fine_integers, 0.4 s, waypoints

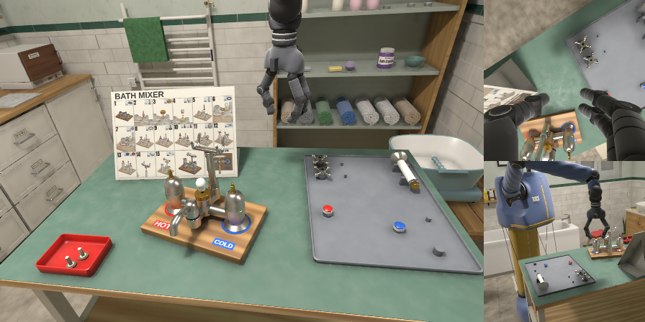R 867 -235 241, 1 1 -100, -90 -43 -1, 53, tips 0 -38 176, 15 37 178, -15 37 178. Base. Camera 227 148 552, 78 -31 -54, -40 -92 -6
86690,-23485,24057,-26520,16694,-38,5337,0,-3846,17623,1517,3746,17829,-1517,3737,17797,0,0,0

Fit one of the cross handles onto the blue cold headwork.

86920,-34411,17372,-29550,10483,-30,5361,0,-3839,17621,1517,3723,17824,-1517,3747,17792,-1,-3,1
